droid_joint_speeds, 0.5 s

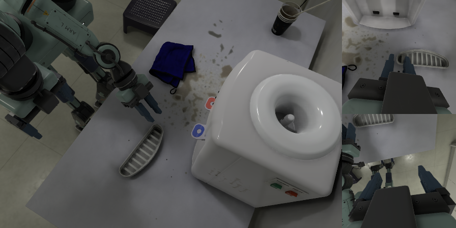R joints 10 2 12 94 -21 76 4, 328 -277 275, 0 0 -100, 0 -100 0, 94. L joints -78 76 -70 103 -59 -17 108, 474 -88 81, 72 -10 -68, -14 -99 0, 26. Torso joints 278. Camera 637 -353 794, -15 38 -91, 86 50 7

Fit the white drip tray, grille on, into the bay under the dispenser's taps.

[0.00, 0.00, 0.00, 0.00, 0.00, 0.00, 0.00, 0.00, 0.10, 0.22, 0.00, -0.11, 0.22, -0.08, -0.05, 0.72, 0.000]
